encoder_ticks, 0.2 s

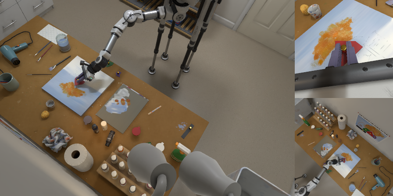R joints 44 93 -113 58 -130 44 78, 1016 -301 822, 66 -46 -59, -58 -82 -1, 13. Torso joints 565. Base. Camera 1437 427 2065, -42 -19 -89, -56 83 9
2551,3109,763,2705,570,2548,2933,13,565,0,0,2048

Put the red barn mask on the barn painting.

2549,3106,760,2705,557,2547,2943,0,565,0,0,2048
